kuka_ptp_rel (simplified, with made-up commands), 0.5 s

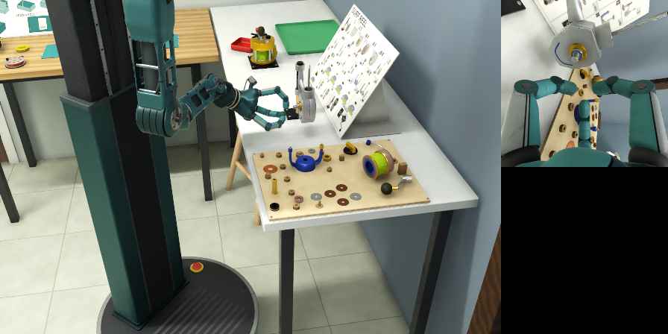R joints -102 -13 99 -39 -45 121, 188 362 98, 84 48 -27, 53 -58 61, 27, tips 0 -22 137, 19 11 137, -19 11 136. Torso joints 745. Base. Camera 910 -818 883, -48 66 -57, 82 57 -3

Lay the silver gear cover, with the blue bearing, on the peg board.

PTP_REL {A1 -1.33, A2 2.65, A3 -12.67, A4 -19.38, A5 11.69, A6 6.91}
GRIP(27.1)
